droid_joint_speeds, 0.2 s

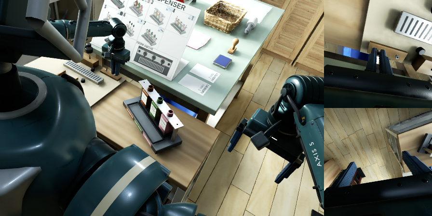R joints 111 76 -89 117 -75 106 -136, 358 -341 1080, 0 0 -100, 1 100 0, 110. L joints 72 36 -77 56 77 -83 29, 591 314 840, 1 -1 -100, -17 99 -1, 8. Torso joints 389. Base. Camera -88 -310 1536, 64 34 -69, 59 -79 16

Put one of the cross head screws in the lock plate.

[0.00, 0.00, 0.00, 0.00, 0.00, 0.00, 0.00, 0.00, 0.11, 0.06, 0.05, 0.13, 0.01, -0.16, 0.06, 0.95, 0.000, 0.000, 0.000, 0.00]
